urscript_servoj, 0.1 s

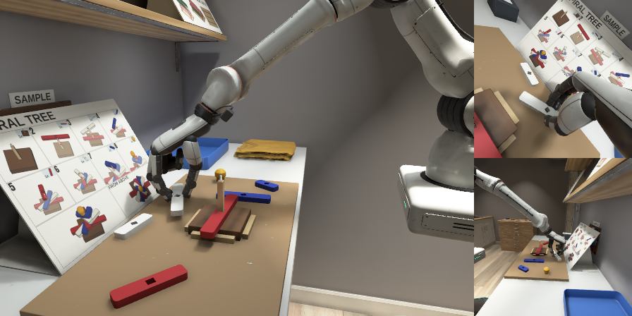R joints -18 33 94 16 20 -33, 716 265 55, 0 -1 -100, 88 48 0, 21, tips 21 44 176, 34 86 178, 10 87 177, -14 57 88, -30 56 79. Torso joints 522. Base. Camera 310 901 354, 35 -90 -28, -93 -36 0
servoj([-0.3215, 0.5819, 1.6424, 0.2712, 0.3446, -0.5788])
rq_move(215)
set_thumb([0.021, 0.044, 0.176])
set_index([0.034, 0.086, 0.178])
set_middle([0.010, 0.087, 0.177])
set_ring([-0.014, 0.057, 0.088])
set_little([-0.030, 0.056, 0.079])
set_torso([0.522])
set_base([0.000, 0.000, 0.0000])

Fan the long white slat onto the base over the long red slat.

servoj([-0.3355, 0.4899, 1.6700, 0.2160, 0.4213, -0.5709])
rq_move(242)
set_thumb([0.025, 0.081, 0.162])
set_index([0.030, 0.066, 0.171])
set_middle([0.008, 0.070, 0.169])
set_ring([-0.014, 0.058, 0.084])
set_little([-0.029, 0.057, 0.076])
